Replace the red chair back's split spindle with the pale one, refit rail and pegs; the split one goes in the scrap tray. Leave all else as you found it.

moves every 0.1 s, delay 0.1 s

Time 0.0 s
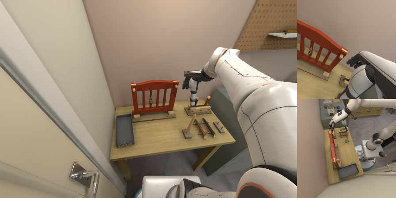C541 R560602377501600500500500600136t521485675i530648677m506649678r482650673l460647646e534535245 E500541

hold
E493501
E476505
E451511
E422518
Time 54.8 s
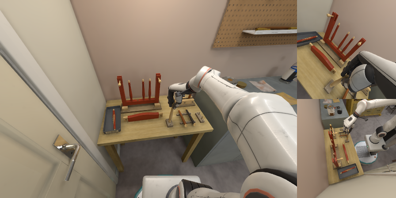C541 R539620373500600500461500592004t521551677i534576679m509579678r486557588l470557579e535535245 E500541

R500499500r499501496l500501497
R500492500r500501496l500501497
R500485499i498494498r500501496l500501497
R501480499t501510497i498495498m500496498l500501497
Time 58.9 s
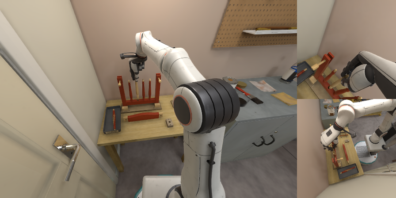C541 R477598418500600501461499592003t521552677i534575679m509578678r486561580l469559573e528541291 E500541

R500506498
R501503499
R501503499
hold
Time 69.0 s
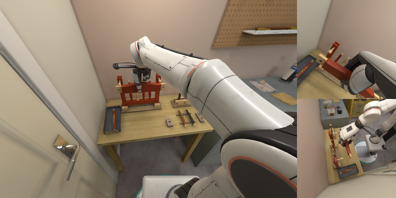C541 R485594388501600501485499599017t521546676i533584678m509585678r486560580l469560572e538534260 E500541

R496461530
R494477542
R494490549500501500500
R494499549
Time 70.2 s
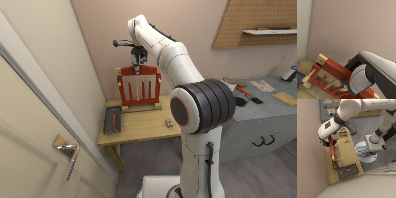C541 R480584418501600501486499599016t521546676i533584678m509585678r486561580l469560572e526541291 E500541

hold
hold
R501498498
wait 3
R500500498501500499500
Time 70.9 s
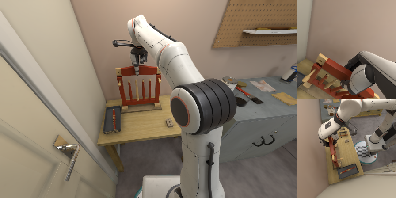C541 R480584418501600501486499599016t521546676i533584678m509585678r486561580l469560572e526541290 E500541

R500501497502500498500
R500501497502500498500
R501502498
R501503499
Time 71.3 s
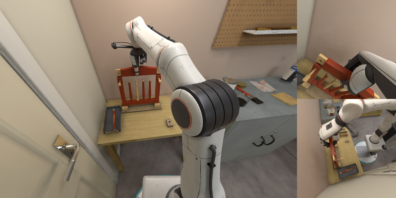C541 R480585418503600503485497599016t521546676i533584678m509585678r486561580l469560572e526540289 E500541

R502504499
R502505499
R501505499
R501503498
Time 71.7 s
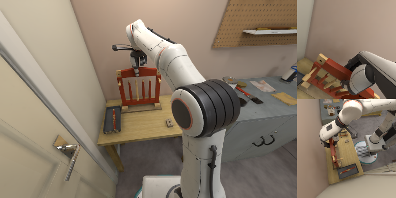C541 R480588418503600503486497599016t521546676i533584678m509585678r486561580l469560572e526540289 E500541

hold
hold
R501508498
R501514498
R501519498
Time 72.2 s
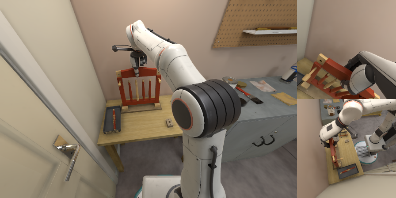C541 R480588418503600504486497599016t521547676i533585678m509585677r486561580l469560572e526540288 E500541

R501519498
R501518498
R502518498t503530489m499484492r500501499
R502519498
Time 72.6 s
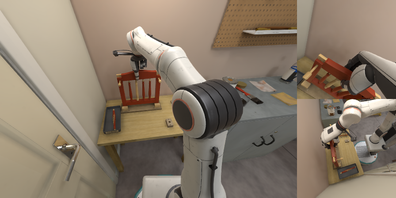C541 R480594418503600504485497599016t521547676i533585678m509585677r486561580l469560572e527540288 E500541

R501516498
R501518498
R501518498
R501521498t503531488m499486494
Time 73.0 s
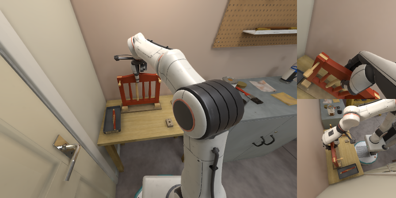C541 R480599418503600504485496599016t521546676i533584678m509584677r486561579l469560572e527540287 E500541

R501525498
R501526498
hold
hold
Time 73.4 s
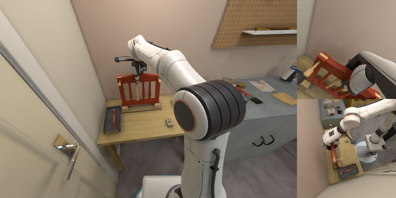C541 R479600419503600505485495599016t521547676i533584677m509584676r486561579l469560572e527540287 E500541

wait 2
R501514498t502516496i499492498m499493498
R501506498t500499500i500499500m500499500
R501502499i500501500m500501500
R500499497t500499500i500501500
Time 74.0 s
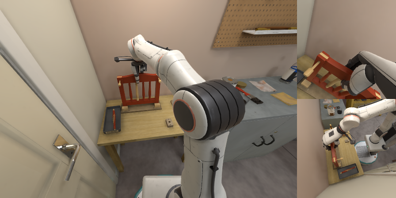C541 R480600418503600504485496599018t521546676i533585678m509585677r486561579l469560572e527540287 E500541

R493495492503500501500t500499500i500502500m500502500
R483492487507500502500t500498500i500502500
R472489480511500503500t500491500i500509499m500509499r500498505l501498504
R465488475513500503500t501486501i500515499m500515499l500498504
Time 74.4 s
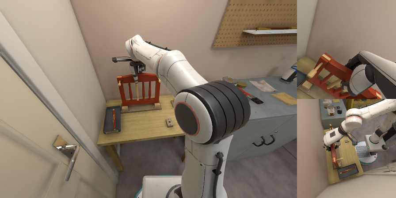C541 R476599416502600508486492599025t521544676i534591679m510591678r486561579l469560572e527539283 E500541

R460487472515500504500t501483501i499518498m499519498r500497509l501497508
R459489474514500504500t500482501i499520498m499520498r500499506l500499505
R464493481509499503500t500482500i499521498m499520498r500500505l500500504
R471496490503499501500t500482500i499521498m499520498r500500503l501500502
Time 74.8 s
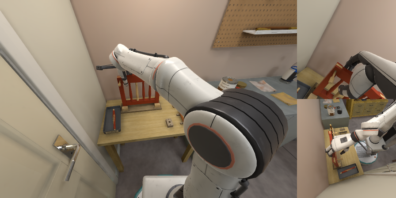C541 R459594408497596529487471595071t521524677i533616677m509617677r486558588l469556580e529536272 E500541

R481499500t500485500i501513500m500512500r500500503l501500502
R492500507t500492500i501501502m501501502r500500503l501500502
R499499511i501494502m501495502r500499502l500500502
R500497512l500499502
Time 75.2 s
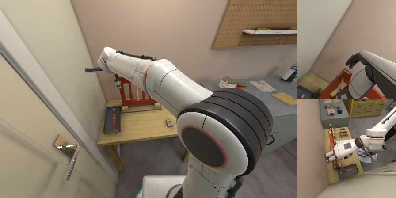C541 R451593407497595532487468594108t521505677i533635677m509634677r486558592l470556583e526537275 E500541

R499496513r500499501
R499496514i500499500m500499500
R499497516l501500500
R500499517t501513501
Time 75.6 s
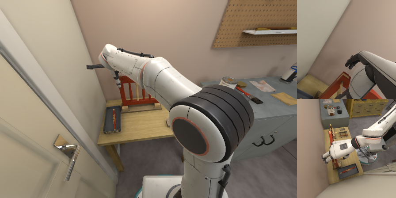C541 R450592412497595531487469594114t521494676i533630678m509630678r486557594l469555585e524538279 E500541

R501499518t501515501
R501499518t501517501
R501499516t501517501
R501499514t500517501
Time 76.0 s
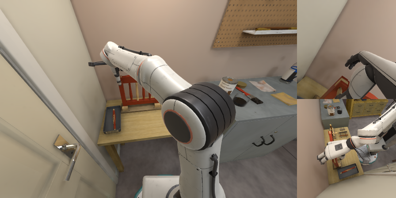C541 R449592419497595530487470594111t522497676i533630678m509629678r486557594l470556584e521540284 E500541

R501499512t500520501
Rt500524501
Rt500527501
Rt500530500
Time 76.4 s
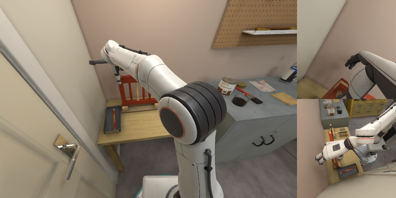C541 R449592421497596529487471595115t522493675i533630678m509629678r486557594l470555584e520541287 E500541

Rt500532500
Rt500534500
Rt500535499
Rt500536499
R502499508i500501500m500502500
R503499499t500535499
R506499489t500535499
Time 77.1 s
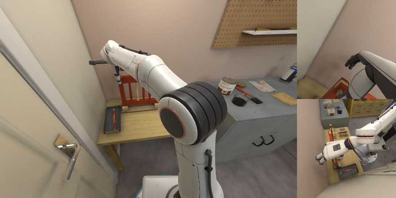C541 R449592420497596528487471595112t521496676i533630678m509630678r486557594l470555584e520541287 E500541

R519498484t500532499
R535497485
R549497491t497516499
R554499495t499487501
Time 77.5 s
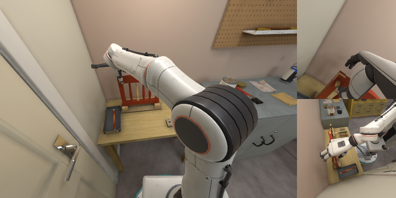C541 R456592414497595532487468594082t522527676i533630678m509631678r486557594l470555584e526537277 E500541

R555498498t500475501
R555498499t500476501
R555499499
R555499499t500494500
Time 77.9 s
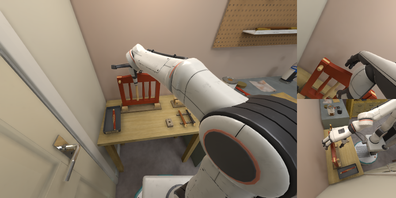C541 R479592413496595532486468594102t521507677i533630678m509631678r486557594l470555584e534535268 E500541

R555498500
R553498502
R550499503
R545499504
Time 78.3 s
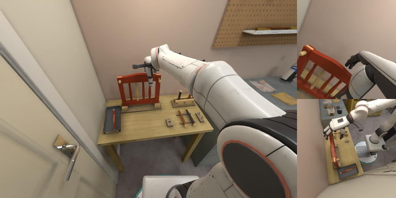C541 R503591413496595531486468594107t521502677i533630678m509631678r486557594l470555584e538534261 E500541

R533499506
R520499508
R508500510
R502499511
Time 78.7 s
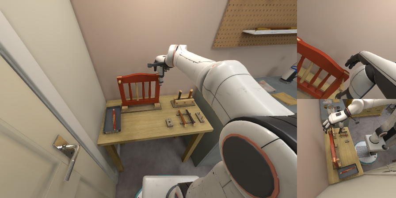C541 R518591416496595531486469594107t521502677i533630678m509631678r486557594l470555584e538534262 E500541

R499498513
R498498515
R498499516t501504500
R498499518t501510501
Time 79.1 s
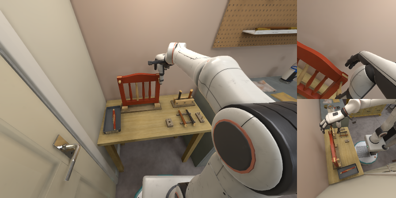C541 R518591422496595530486470594115t521494676i533630678m509631678r486557594l470555584e538535268 E500541

R498498519t501512501
R498499518t500513501
R498499517t500514501
R498499516t501515501
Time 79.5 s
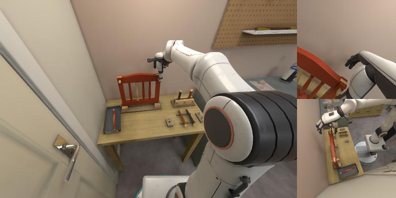C541 R517591428497595530486470594115t521495676i533630678m509631678r486557594l470555584e537536275 E500541

R499499511t501519501
Rt501523502
R499499508t500526502
Rt500529501
Rt500531501
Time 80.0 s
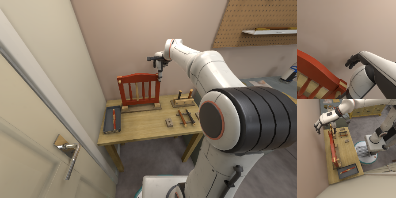C541 R517591431497596528486471595119t521490675i533630678m509631678r486557594l470555584e537537279 E500541

Rt501534501
Rt501536500
Rt501537500
R499499507t501534501i500506500m500505500
R500499500t500530503i500509500m500509500
R502497491m500507500
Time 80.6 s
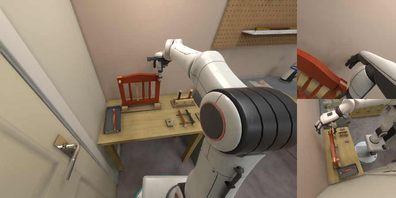C541 R517591430497596528486471595119t521493676i533634678m509634678r486557594l470555584e537536279 E500541

R503489482
R503478476t501522502
R500467472t501512501
R497466470t500487500
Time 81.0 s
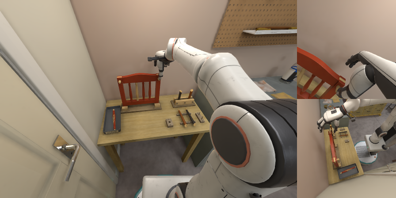C541 R518585421497595531487469594098t522520679i533639678m509639678r486557594l470555584e537535269 E500541

R492474464t499476498
R490484457t500478497
R489491456t500488498
R491493461
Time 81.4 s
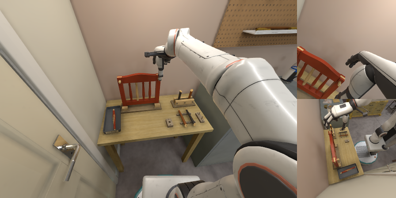C541 R514576405497595532487468594121t521496677i533639678m509639678r486557594l470555584e539534254 E500541

R493496471t500498500
R495497480
R497499490
hold
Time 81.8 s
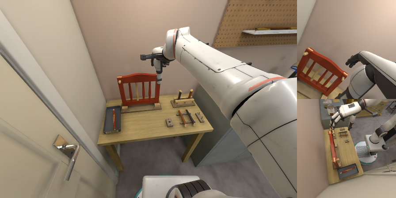C541 R511574395497595532487468594125t521493677i533639678m509639678r486557594l470555584e541536242 E500541

R500500499
hold
hold
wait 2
R501500500
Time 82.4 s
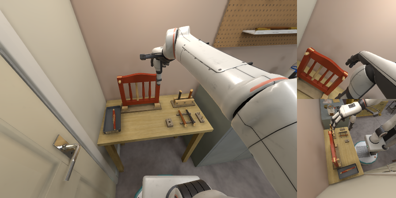C541 R511574394497595531487469594125t521493677i533639678m509639678r486557594l470555584e541536242 E500541

R500500501
hold
hold
hold
hold
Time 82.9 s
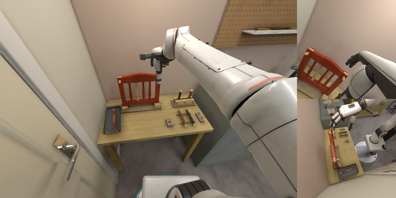C541 R511574394497595531487469594125t521493677i533639678m509639678r486557594l470555584e541536242 E500541

R501500499
hold
hold
hold
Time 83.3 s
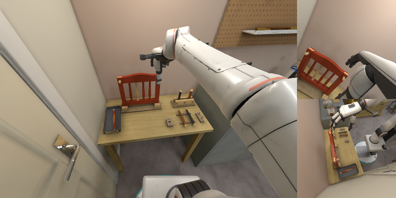C541 R511574394497595531487469594125t521493677i533639678m509639678r486557594l470555584e541536242 E500541

hold
hold
hold
hold
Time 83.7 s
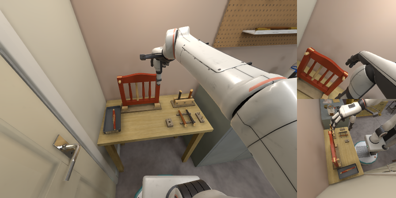C541 R511574394497595531487469594125t521493677i533639678m509639678r486557594l470555584e541536242 E500541

done
